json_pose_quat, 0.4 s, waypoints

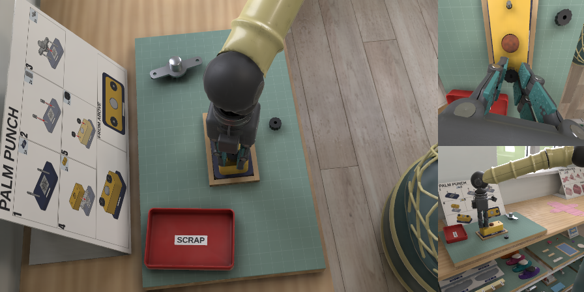R 784 88 106, 0 0 -100, -98 21 0, 21. Camera 791 510 964, 2 -45 -89, -100 1 -3
{"arm": {"position": [0.784, 0.088, 0.106], "rotation": [0.001, -0.627, 0.779, -0.002], "gripper": 0.021}}

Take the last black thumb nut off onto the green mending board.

{"arm": {"position": [0.783, 0.089, 0.106], "rotation": [-0.001, -0.894, 0.449, -0.001], "gripper": 0.016}}
